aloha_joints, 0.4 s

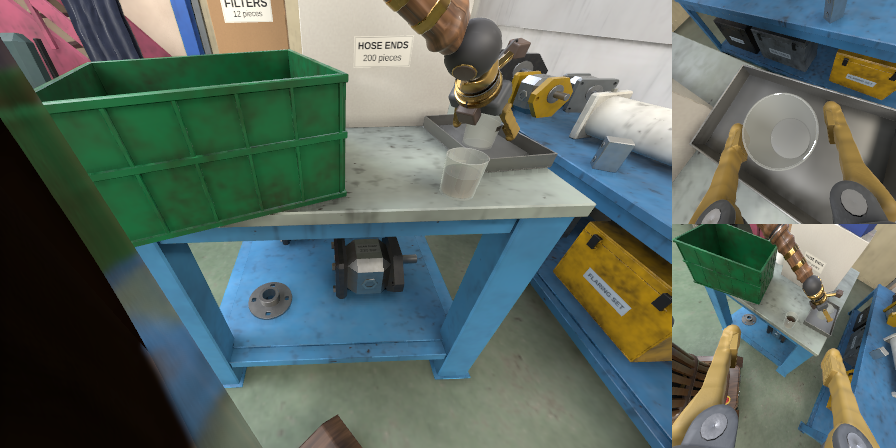R joints 121 54 73 128 117 29 -12, 398 -45 315, 22 81 -54, 97 -24 2, 100. L joints 92 28 51 62 52 26 78, 728 281 41, 74 4 -67, 6 -100 0, 92. Torso joints 201. Camera 142 65 233, 51 59 -63, 75 -66 -1
[1.608, 0.481, 0.893, 1.081, 0.909, 0.459, 1.368, 0.92, 2.105, 0.947, 1.269, 2.227, 2.035, 0.505, -0.208, 1.00, 0.201]

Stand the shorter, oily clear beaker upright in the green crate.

[1.661, 0.543, 0.904, 1.223, 0.835, 0.530, 1.436, 0.92, 2.105, 0.947, 1.269, 2.227, 2.035, 0.504, -0.207, 1.00, 0.201]
